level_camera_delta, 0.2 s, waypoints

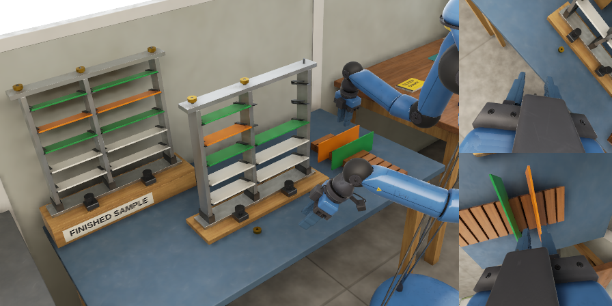R 392 906 1667, -7 99 14, -56 -15 81, 24. L 154 870 1038, -55 81 22, 28 -7 96, 42. Base. Camera 1074, -4 52 85, 100 7 0

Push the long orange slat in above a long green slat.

R521516535488499494500 L500500500 B500500500
